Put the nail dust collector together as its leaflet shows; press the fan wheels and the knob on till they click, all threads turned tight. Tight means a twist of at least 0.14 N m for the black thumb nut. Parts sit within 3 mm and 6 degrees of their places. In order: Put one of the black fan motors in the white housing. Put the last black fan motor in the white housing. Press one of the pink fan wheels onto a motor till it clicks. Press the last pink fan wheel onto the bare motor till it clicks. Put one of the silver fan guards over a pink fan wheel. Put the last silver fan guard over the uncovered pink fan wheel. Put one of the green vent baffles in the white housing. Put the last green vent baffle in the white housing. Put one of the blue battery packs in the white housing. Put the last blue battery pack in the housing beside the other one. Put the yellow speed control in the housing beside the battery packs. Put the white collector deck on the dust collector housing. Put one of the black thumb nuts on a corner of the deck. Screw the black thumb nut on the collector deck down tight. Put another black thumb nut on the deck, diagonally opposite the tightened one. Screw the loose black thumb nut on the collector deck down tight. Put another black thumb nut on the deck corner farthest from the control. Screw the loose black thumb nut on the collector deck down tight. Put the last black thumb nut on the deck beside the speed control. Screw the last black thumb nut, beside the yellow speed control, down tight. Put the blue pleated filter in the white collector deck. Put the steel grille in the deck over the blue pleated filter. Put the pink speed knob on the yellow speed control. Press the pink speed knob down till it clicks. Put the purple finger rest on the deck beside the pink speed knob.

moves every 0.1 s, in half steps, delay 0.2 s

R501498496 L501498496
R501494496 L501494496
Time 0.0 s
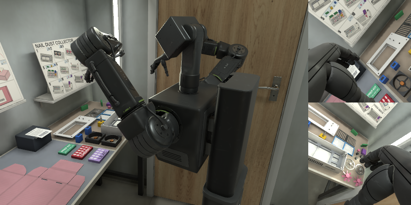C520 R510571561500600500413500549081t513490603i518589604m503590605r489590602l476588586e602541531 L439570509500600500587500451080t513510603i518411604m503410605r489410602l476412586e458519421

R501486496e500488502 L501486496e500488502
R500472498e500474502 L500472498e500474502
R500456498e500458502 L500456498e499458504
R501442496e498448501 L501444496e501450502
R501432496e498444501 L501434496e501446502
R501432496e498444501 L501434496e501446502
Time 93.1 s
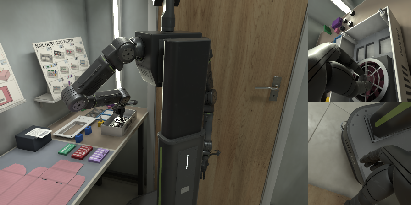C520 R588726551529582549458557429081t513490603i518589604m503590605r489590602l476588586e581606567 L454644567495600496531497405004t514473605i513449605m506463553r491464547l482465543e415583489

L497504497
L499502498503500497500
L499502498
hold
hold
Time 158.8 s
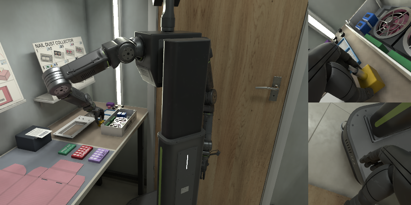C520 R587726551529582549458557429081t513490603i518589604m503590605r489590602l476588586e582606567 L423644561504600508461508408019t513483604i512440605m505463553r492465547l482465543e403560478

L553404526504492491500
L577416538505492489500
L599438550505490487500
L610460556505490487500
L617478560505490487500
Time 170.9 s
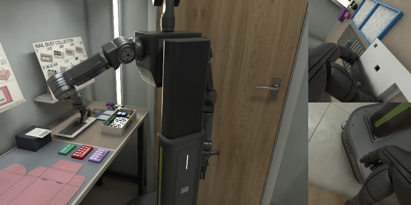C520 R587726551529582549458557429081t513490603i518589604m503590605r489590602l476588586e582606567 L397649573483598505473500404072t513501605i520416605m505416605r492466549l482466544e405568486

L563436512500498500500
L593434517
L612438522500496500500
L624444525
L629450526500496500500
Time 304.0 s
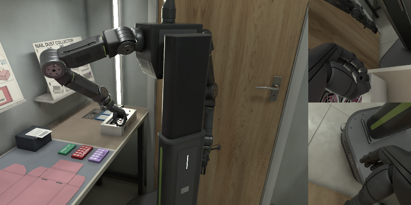C520 R588717551529582549458557429081t513490603i518589604m503590605r489590602l476588586e582596567 L458636531499600501401499488013t513473604i520447605m505447605r492466549l482467544e398546488

L502498500498634500500
L501498502498634501500e510534616
L500498502500610502500m501505498r499499499l500499499e512520608
L500498502500570502500
hold
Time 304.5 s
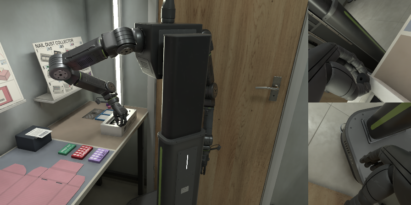C520 R587717551529582549458557429081t513490603i518589604m503590605r489590602l476588586e582596567 L458636531501600501432500574013t513474604i520449605m505448605r492465548l482466543e399553510

hold
hold
hold
L500498500500498502500t499495499i500503499m500503499
L500498500500490502500t501500500i500501500m500501500
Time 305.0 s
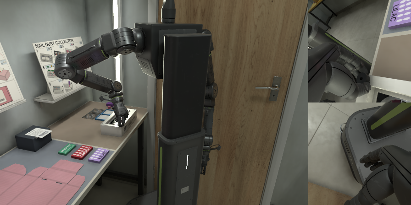C520 R588717551529582549458557429081t513490603i518589604m503590605r489590602l476588586e582596567 L458636531501600500449500586013t513474604i520448605m505447605r491465547l482465542e400554514

L500498498500454500500t500501500i500499500m500499500
L500498498500414500500t500502500i499498500m500499500
L500498498500384500500t500502500i499498500m500498500
L500498498500370500500t500502500i500498500m500498500
L500498498500366500500t500502500i500498500
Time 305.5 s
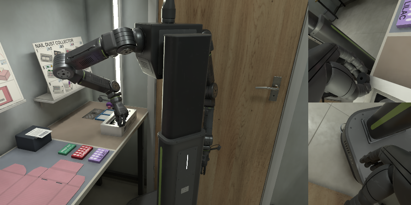C520 R587717551529582549458557429081t513490603i518589604m503590605r489590602l476588586e582596567 L458636532500600500426500568017t512476604i520446606m505446606r491465547l482465542e398552505

L500500498502366500500t500501500i500498500m500498500r500500501l500500501
L500500498502366500500i500498500r500500503l500501503
L500498498502368500500t500501501r500501503l501502505
L503496497502378499500r500501506l500501503
L505496497503392497500t500501500e528494422
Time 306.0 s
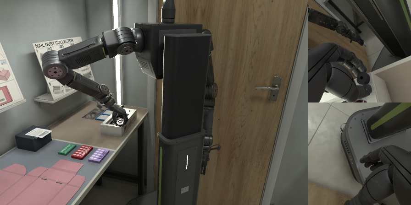C520 R587717551529582549458557429081t513490603i518589604m503590605r489590602l476588586e582596567 L457636531498600499402498479022t513478604i520443606m505443605r491465549l481466544e399545484

L507496498503402497500l500500501
L507498498502402499500
L502498499504398501500r500500501l501500501
L501496502504386501500l500500501
L501496504506376501500l500500501
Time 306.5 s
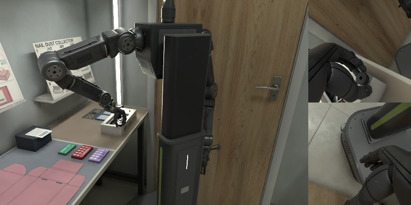C520 R588717551529582549458557429081t513490603i518589604m503590605r489590602l476588586e582596566 L458636531500600498444498417023t512479604i520442606m505443606r491466554l482467547e406546469

L499496504506394501500l500500501e557550453
L500496502504432501500r500500501
Ll501500501
L500498502501490502500
hold
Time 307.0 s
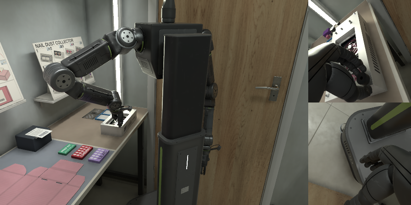C520 R588717551529582549458557429081t513490603i518589604m503590605r489590602l476588586e582596566 L458636531501600500509500400024t512479604i520442606m505442606r491466555l482467549e415553461

Ll500500501
hold
Lt500497501i500504500m500504500
L502500500500502500500t500496501i500506500m500506500
L502502500500506500500t500495500i500506500m500506500
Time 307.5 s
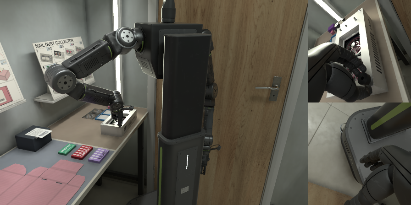C520 R588717551529582549458557429081t513490603i518589604m503590605r489590602l476588586e582596567 L458635531500600500511500401023t512478604i520443606m505443606r491466556l482467550e415554461

L502502500500508500500t500494500i500506500m500506500
L500500500500508500500t500496499i500502499m500502499
L500500498500508500500t501491498i499504499m500504498r500500499l500500499
L500500498500516500500t501486495i499506497m499506496r500500497l500500498
L500500498498550500500t501485495i499508498m499507497l501500498
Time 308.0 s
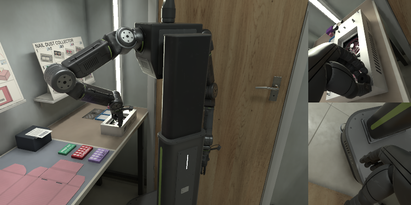C520 R588717551529582549458557429081t513490603i518589604m503590605r489590602l476588586e582596566 L458636531500600500506500400015t513475605i520447606m506447606r491466556l482467550e414553461

L502500500498586500500i499508497l501500498
L500500500498606500500r500500498l501499498
L500500500500608498500t502487496i498508497r500500498
L498498500500602498500r500500498l500500498
L498498500502596499500
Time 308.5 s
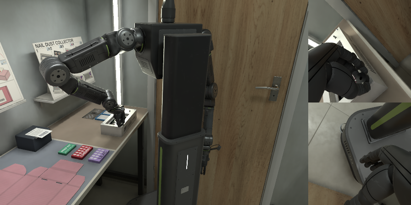C520 R587717551529582549458557429081t513490603i518589604m503590605r489590602l476588586e581596567 L458636531499600499453499412012t512473604i521448605m504448605r491466552l482466547e406546469

L498498501502592499500r500500498l500500498
L498500500500598500500
L500498500500612500500
L502498500499624498500t498489496i498509497r500499498l500499498
L502498500499632496500
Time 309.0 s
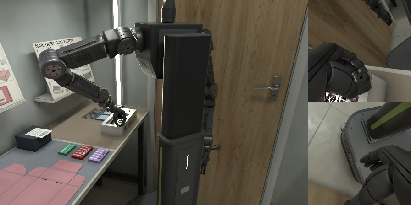C520 R588717551529582549458557429081t513490603i518589604m503590605r489590602l476588586e582596567 L458636531498600500407498463012t514472604i520447605m504448605r492466549l482466544e400544481

L502498500497634497500
L502498500498634500500
L502498500498634501500r500499499e506542609
L502498500498634501500e509532622
L500498500498608501500e510516610
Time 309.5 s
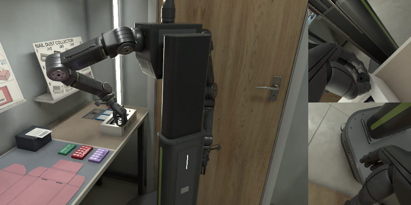C520 R587717551529582549458557429081t513490603i518589604m503590605r489590602l476588586e582596567 L458636531500600501415500553012t513473604i520448605m504449605r492465548l482465543e399552500

L500498500498566501500
hold
L500498498500510502500
Lt498487496i499508498m501506497
hold
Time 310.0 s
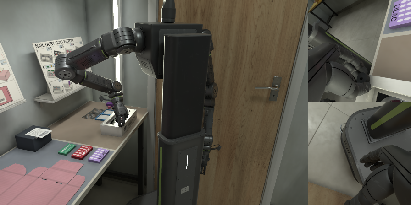C520 R588717551529582549458557429081t513490603i518589604m503590605r489590602l476588586e582596567 L458636531500600500449500586012t513473604i520448605m504449605r492464547l482465543e400554513

Lt499491497i499505498m501504498
L500498500500498500500t500497499i499501499m500502499
L500498500500486500500t501501500i499499500m499500500e495490497
L500498498500448500500t501501500i500499500m499499500
L500498498500410500500t501502500i500499500m499498500
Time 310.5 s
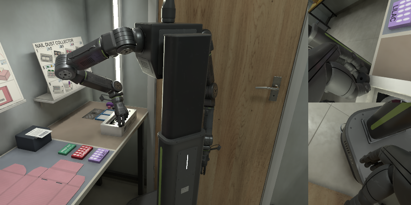C520 R588717551529582549458557429081t513490603i518589604m503590605r489590602l476588586e582596567 L458636532500600500448500585015t512474604i520447605m505447605r492464547l482465543e400554513

L501500496500382500500t501502500i500498500m500498500
L501500496500370500500t501503500i500497500m500497500
L501500496500366500500m500497500r500500501l500500501
L499498498502366500500t500502500m501498500r500500503l500501503
L499498498502368500500r500501503l501503503
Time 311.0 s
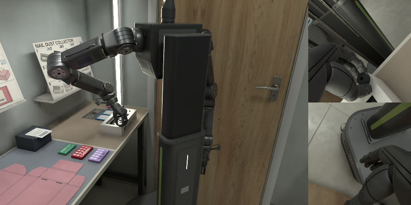C520 R587717551529582549458557429081t513490603i518589604m503590605r489590602l476588586e582596567 L458636531500600499403500525022t513478604i520443605m504443605r492464547l482465543e398549495

L500498498502370500500r500502505l500501503
L502498499502382499500t499500500r500501504
L505496497503396497500r500501504l500500502
L507496498503406497500r500500502
L507498498502404499500
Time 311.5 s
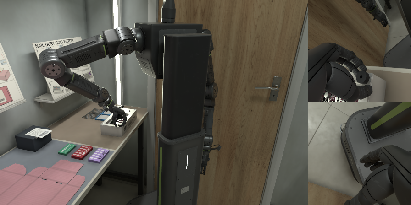C520 R588717551529582549458557429081t513490603i518589604m503590605r489590602l476588586e582596567 L457636531499600499419498441023t513479604i520443605m505443605r492466553l482467547e401543478

L504498501502398500500r500500501l500500501
L501496502504388501500l500500501
L499496504504378501500l500500501
L499496504506392501500l500500501
L500496502504428501500l501500501
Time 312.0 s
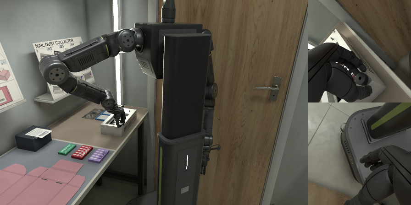C520 R588717551529582549458557429081t513490603i518589604m503590605r489590602l476588586e582596567 L458636531500600498480498402023t512479604i520443605m505442605r492466555l482467548e409549466

hold
hold
L500500502l500500501
hold
Lt500497500i500503500m500503500
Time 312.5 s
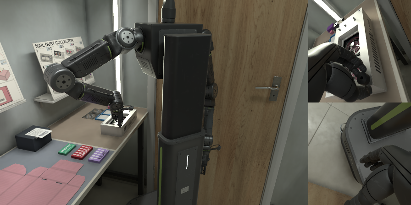C520 R588717551529582549458557429081t513490603i518589604m503590605r489590602l476588586e582596567 L458636531501600500511500401023t512479604i520443605m505442605r492466555l482467550e413553463

L500500500501502502500t500495500i500505500m500505500
L502500500501506502500i500505500m500506500
L502500500500508500500t500496500i500506500m500506500
L500500500500508500500t500499500i500501500m500502499
L500500500500506500500t501490497i499505498m500505497r500500499l500500499
L500500500500506500500t502480492i498509496m500510495r500500497l500500498
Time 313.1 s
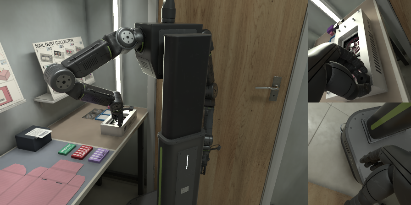C520 R588717551529582549458557429081t513490603i518589604m503590605r489590602l476588586e582596567 L458636531500600500508500400015t512475605i521448606m505447606r492466555l482467550e413553463

L500500500500508500500t503474489i498513495m500513494l501500498
L500500500500514500500t501483494i498508497m500509496l501500498
L500500500500542500500r500500498l501500498
L500500500498576500500r500500498
L500500498498600500500r500500498l500500498
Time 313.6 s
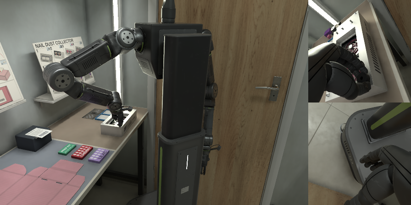C520 R588717551529582549458557429081t513490603i518589604m503590605r489590602l476588586e582596567 L458636531500600500501500400013t513473604i520448605m506447605r492466552l483467548e412551464

L500500498498608500500t502480492i499510496m499511495r500500498l500500498
L498498500500606498500t502478491i499511496m499512495r500500498
L498498501502598499500t503477490m499513494r500499498l500500498
L498498501502596499500l500499498
L498498501500600498500
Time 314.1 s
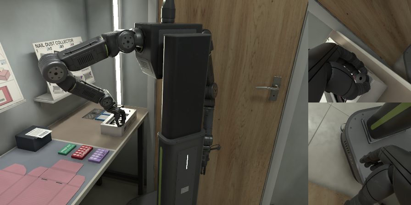C520 R587717551529582549458557429081t513490603i518589604m503590605r489590602l476588586e582596567 L458636531499600499436499423012t513473604i520449605m505447605r492467549l482467545e403544474

L500498502500608498500
L502498500499614498500t500478491i497513496r499499499l500499499
L502498500499610496500
L502498500499590498500
L502498500499570498500
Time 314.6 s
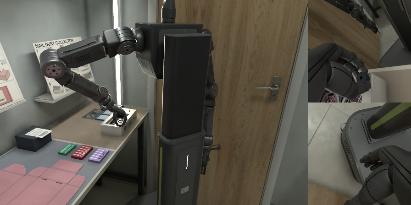C520 R588717551529582549458557429081t513490603i518589604m503590605r489590602l476588586e582596567 L458636531499600501401499486012t514472604i520448605m504448605r492465548l482466543e398546488

L500498500498556500500
L500498500498550500500
L500498500500548502500
L502498500500548502500t500479491i499511495m501511495r500499499
L502498500500548502500t499484494i499509497m501509497
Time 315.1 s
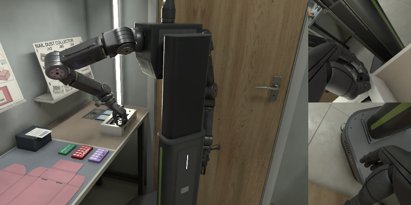C520 R588717551529582549458557429081t513490603i518589604m503590605r489590602l476588586e582596567 L458636531501600500406501533012t513473604i520449605m504448605r491465547l482465543e398550497

L500498500500548500500t499481492i498510496m500510496
L500498500500548500500t499484494i498507497m499509496
L500498500500548500500
L502498500500548500500t500482493i499510496m500510495e505510547
L502498500500546502500t500483493i499509497
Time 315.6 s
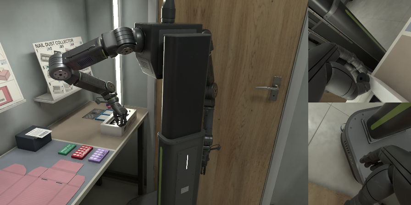C520 R588717551529582549458557429081t513490603i518589604m503590605r489590602l476588586e582596567 L458636531500600500420500561012t512473604i520448605m505447605r491464547l482465542e399552503

L502498500500546502500t499485494i499508497m500509496
L502498500500542502500i498508498e505502547
L500498500500528500500t500483494
hold
Lt500482494i499510497m500510496
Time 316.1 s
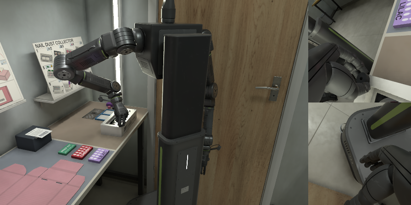C520 R588717551529582549458557429081t513490603i518589604m503590605r489590602l476588586e582596567 L458636531500600500445500583013t512473604i520448605m505447605r491464547l482465542e400554512

Lt500480492i499511496m500511495
Lt500477490i498512495m500513494
Lt500480492i498510496m500511495
L502498500500498500500t500492498i499504499m500505499
L502498499500496500500t500501500i500499500m499500500
